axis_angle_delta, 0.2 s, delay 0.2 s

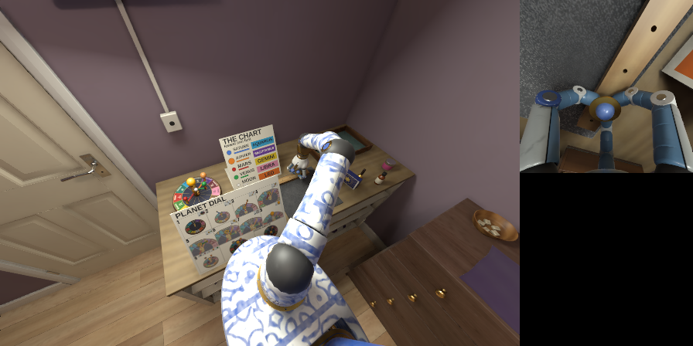R 469 -410 29, 1 0 -100, 99 -11 1, 18, tips 0 -19 131, 14 8 130, -14 8 130. Base. Camera 7 112 809, 56 -33 -76, -50 -87 0

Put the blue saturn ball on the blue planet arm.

position: -0.1 0.0 0.9; gripper: 1.7; thumb: 0.0 0.1 0.1; index: -0.1 -0.1 0.1; middle: 0.0 0.0 0.1
